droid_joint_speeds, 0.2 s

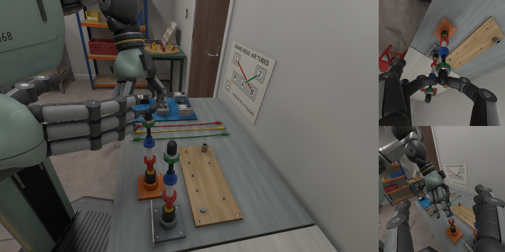R joints -17 40 40 138 -67 36 157, 368 -190 371, 30 95 -7, 94 -30 -12, 126, tips 0 -75 145, 23 74 147, 0 74 147, -23 74 147. L joints 113 14 -97 125 -69 -4 75, 419 -57 270, 28 -24 -93, 62 79 -2, 13, tips 0 18 128, 23 -78 145, 0 -13 128, -23 -78 145. Torso joints 774. Base. Camera 531 -424 503, -3 83 -56, 99 9 9

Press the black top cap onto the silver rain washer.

[-0.02, -0.02, 0.03, 0.03, 0.00, 0.01, 0.01, 0.00, 0.000, 0.000, 0.000, 0.000, 0.000, 0.000, 0.000, 0.000, 0.000, 0.000, 0.000, 0.000, 0.11, 0.04, 0.12, 0.03, -0.06, 0.15, 0.04, 1.00, 0.000, 0.000, 0.000, 0.000, 0.000, 0.000, 0.000, 0.000, 0.000, 0.000, 0.000, 0.000, 0.002, 0.000, 0.000, 0.00]
